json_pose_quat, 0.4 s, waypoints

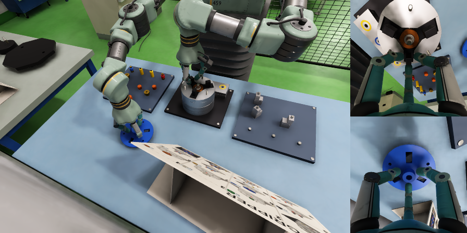R 675 -175 27, 0 0 -100, -49 87 0, 39, tips 0 -28 147, 24 14 147, -24 14 147. L 434 -40 114, -1 -1 -100, 100 2 -1, 24, tips 0 21 146, 18 -10 146, -16 -9 145. Base. Camera 937 171 590, -52 -32 -79, -41 91 -10
{"right": {"position": [0.675, -0.175, 0.027], "rotation": [0.001, 0.254, -0.967, 0.000], "gripper": 0.039, "thumb": [0.000, -0.028, 0.147], "index": [0.024, 0.014, 0.147], "middle": [-0.024, 0.014, 0.147]}, "left": {"position": [0.434, -0.040, 0.114], "rotation": [0.002, 0.701, 0.713, -0.007], "gripper": 0.024, "thumb": [0.000, 0.021, 0.146], "index": [0.018, -0.010, 0.146], "middle": [-0.016, -0.009, 0.145]}, "base": [0.000, 0.000, 0.000]}

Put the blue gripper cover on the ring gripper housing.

{"right": {"position": [0.675, -0.175, 0.023], "rotation": [0.001, 0.254, -0.967, 0.001], "gripper": 0.040}, "left": {"position": [0.434, -0.031, 0.138], "rotation": [0.002, 0.710, 0.704, -0.006], "gripper": 0.032, "thumb": [0.000, 0.024, 0.146], "index": [0.020, -0.012, 0.146], "middle": [-0.020, -0.012, 0.146]}}
